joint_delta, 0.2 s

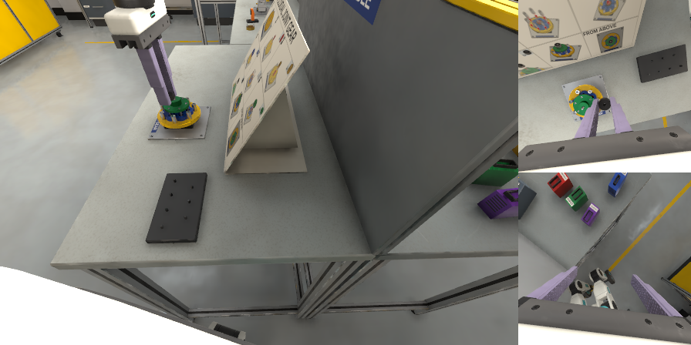R joints 154 69 -115 113 -55 114 -93, 310 -340 230, 0 0 -100, -64 -77 0, 128. L joints 125 45 -121 75 -65 92 124, 528 341 125, -1 0 -100, -98 -18 1, 27. Torso joints 241. Base. Head 15 49. Camera 145 21 386, 63 17 -76, 27 -96 0

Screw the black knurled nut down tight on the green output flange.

L478463492406508500595473 B500500500
